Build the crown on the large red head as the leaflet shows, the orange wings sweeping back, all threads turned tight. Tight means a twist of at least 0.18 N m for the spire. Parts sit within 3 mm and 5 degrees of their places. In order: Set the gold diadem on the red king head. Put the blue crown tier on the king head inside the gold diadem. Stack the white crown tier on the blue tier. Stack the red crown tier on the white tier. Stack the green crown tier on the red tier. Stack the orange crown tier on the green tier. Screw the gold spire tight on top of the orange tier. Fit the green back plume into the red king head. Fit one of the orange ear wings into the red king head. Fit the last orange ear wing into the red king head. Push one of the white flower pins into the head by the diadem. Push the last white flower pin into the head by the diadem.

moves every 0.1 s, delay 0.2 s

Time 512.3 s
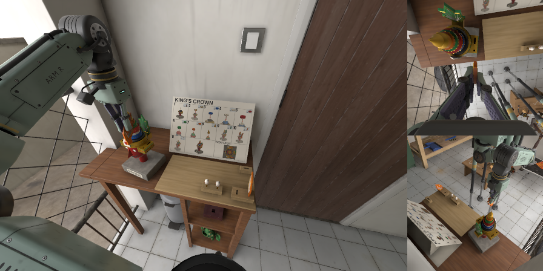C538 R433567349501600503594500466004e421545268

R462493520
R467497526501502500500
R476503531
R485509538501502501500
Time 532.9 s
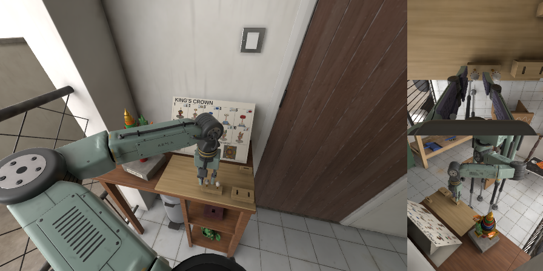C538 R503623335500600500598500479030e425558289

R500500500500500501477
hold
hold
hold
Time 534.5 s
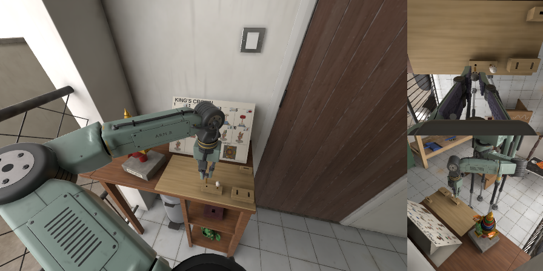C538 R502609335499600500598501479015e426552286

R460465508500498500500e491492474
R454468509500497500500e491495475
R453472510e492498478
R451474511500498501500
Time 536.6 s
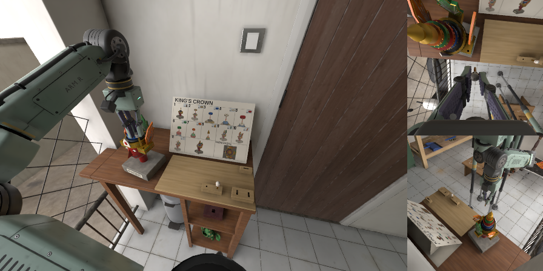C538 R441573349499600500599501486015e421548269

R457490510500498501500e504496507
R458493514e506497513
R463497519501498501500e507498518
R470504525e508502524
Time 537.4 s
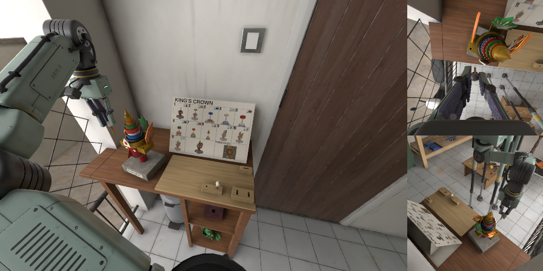C538 R412571363499600499600501492015e427547284

R502525512
R503520506
R501513502
R500506500
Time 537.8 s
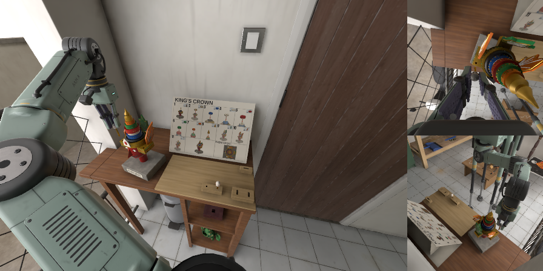C538 R412581370498600500600502493015e426553287

R500502500
hold
hold
R501503500500499500500
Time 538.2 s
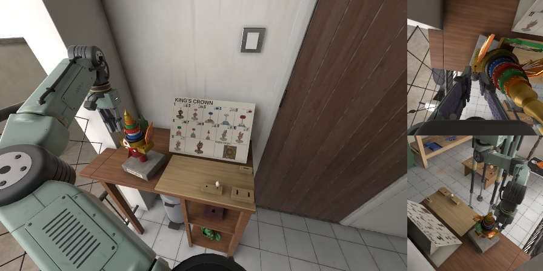C538 R412583370498600500600502493015e426554287

R501506501
R500508501
R500507500
hold
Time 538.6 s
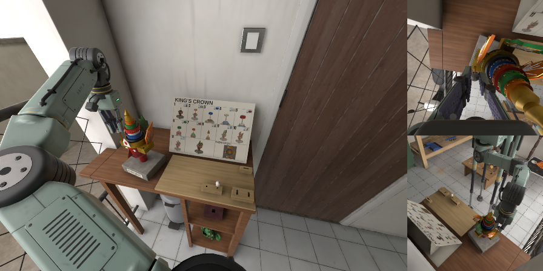C538 R412585371498600500600502493015e425555287

R500501500
hold
hold
R500505500
R500510500
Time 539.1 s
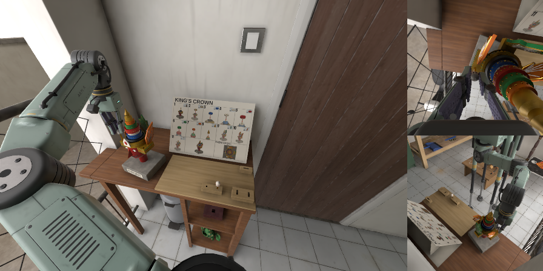C538 R412586371498600500600502493015e425555286

R500512500e497503497
R500509500500500500510
R500504500500500500507
hold
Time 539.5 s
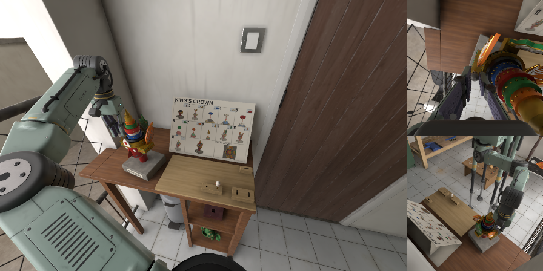C538 R412590371497600500600503493016e424557285

R500500500
hold
hold
hold
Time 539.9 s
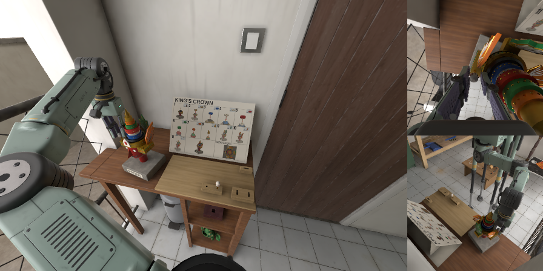C538 R412591371498600500600502493022e424557285

hold
hold
R500493500
R499485499
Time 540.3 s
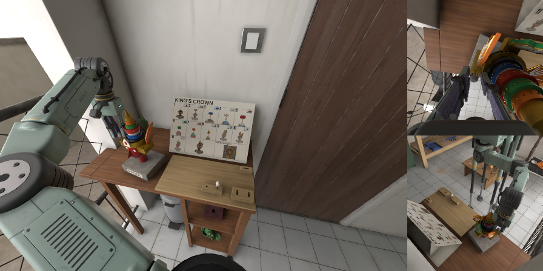C538 R412591371498600500600502493022e424557285

R497475497
R496470493
R497471486
R500476478500499500500e497486482
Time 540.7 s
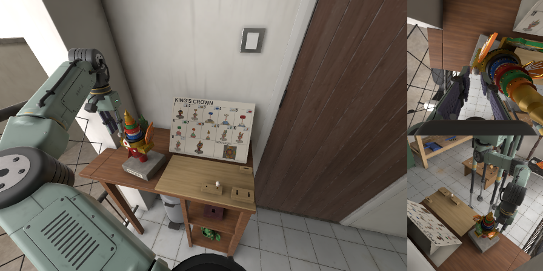C538 R411582369498600500600502493022e426553286

R509484473e492490474
R519490471500499499500e489494470
R533498473500499499500e489499471
R544505475500498499503e490502474
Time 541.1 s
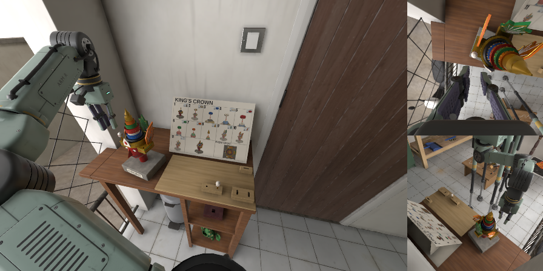C538 R414574359498600500600502494022e423549276

R552509478e492504480
R554511481499498499504e495503486
R555514484e497502492
R556515486499499499503e499501497
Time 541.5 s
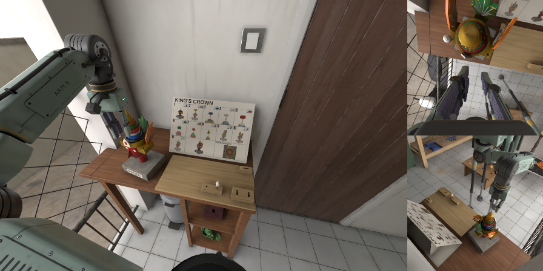C538 R434577350498600501600502497028e419549267

R555515487500499499500e500501501
R556515488500498498500e501501505
R556516488e503499509
R555516489e504498512
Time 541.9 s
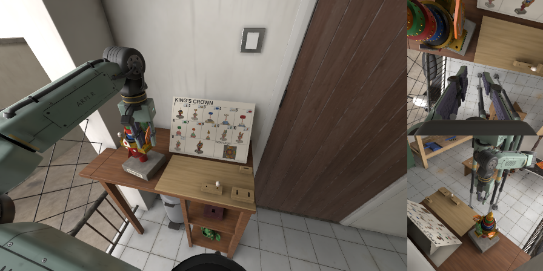C538 R457583344498600501600502499031e419549267

R555516490500499499500e506497516
R555517490500498499500e508495519
R556518490e510494522
R555519490499499499500e512494524
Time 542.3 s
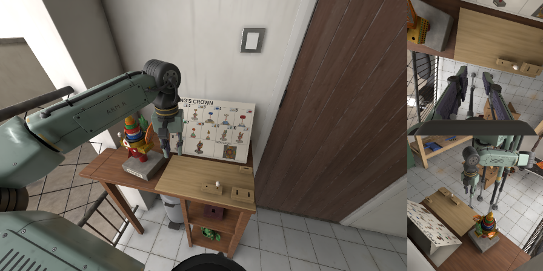C538 R479590339498600501600502501031e422547272

R553520490500498498500e512505531
R552523490e513513537
R547527492500499499500e513512535
R540530493500499499500e514506529
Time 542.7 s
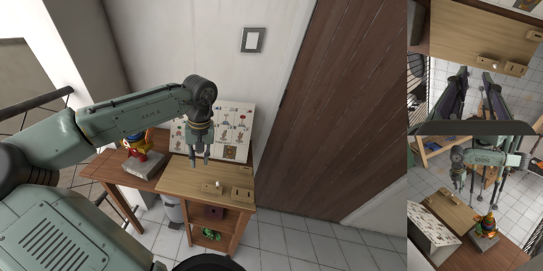C538 R501598335499600500600501503031e427548285

R527531495500499499500
R515530497
R505524499
R501516500
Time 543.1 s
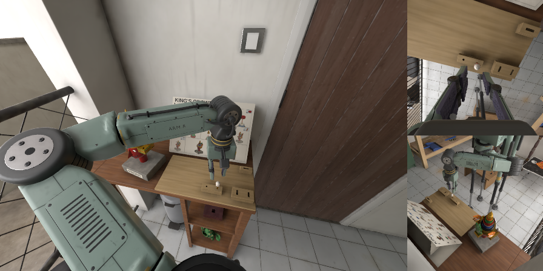C538 R514611333499600500600501504031e432551295

R500508500
hold
hold
hold
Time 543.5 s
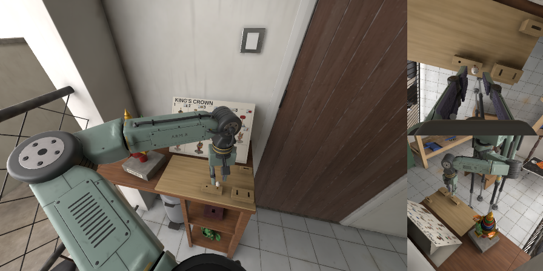C538 R514616333500600500600500504031e432554296

R500504500
R500509501
R500514501
R500515501e499504501
R500512500e499502500
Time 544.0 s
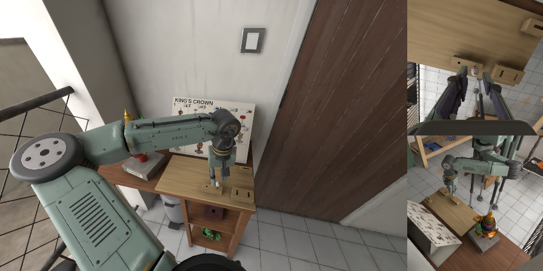C538 R514619333500600500600500504031e431555296

R500508500
hold
R500502500
hold
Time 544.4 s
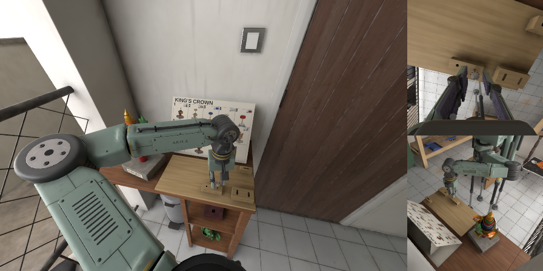C538 R514623333500600500600500504031e431556297

R500500500500500500477
hold
hold
hold
hold
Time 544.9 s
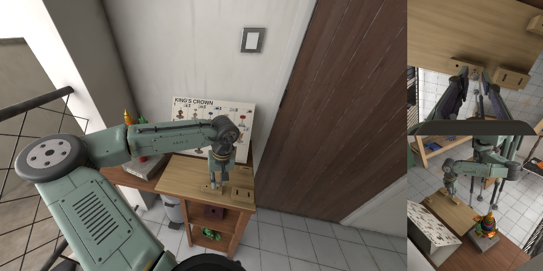C538 R514623333500600500600500504020e431556297

hold
hold
hold
hold
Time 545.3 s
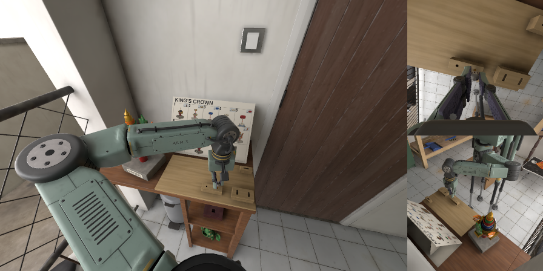C538 R514623333500600500600500504014e431556297

hold
R500495500
R500489500
R500484500
R499481500
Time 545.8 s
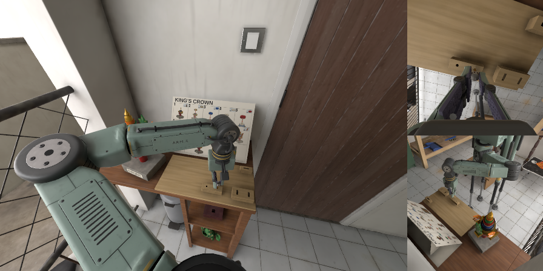C538 R514621333500600500600500504014e431555296

R498475500
R495469502500499500500e500487492
R486466505500497500500e497486486
R476464508500495500500e493488481
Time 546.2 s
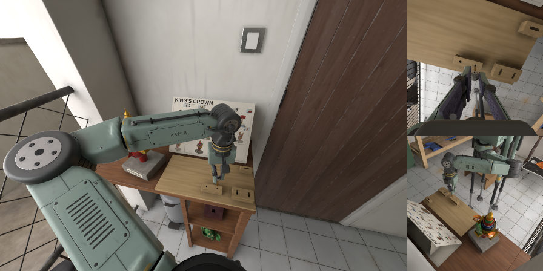C538 R513611333500600500600500505014e431551294

R466466511499493500500e489492477
R460469513499492500500e489494476
R456472515500491501500
R455475515500492501500
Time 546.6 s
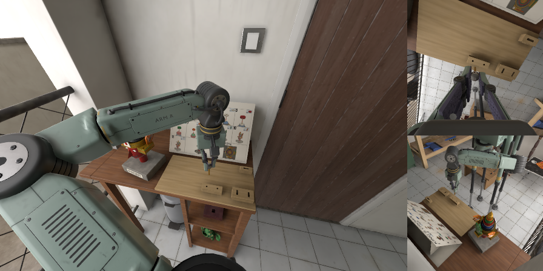C538 R500596337501600500599500514014e427548285

R454478515500492501500
R453479516500492501500e495496484
R452479516500492501500e497494486
R452479516500492501500e498495489
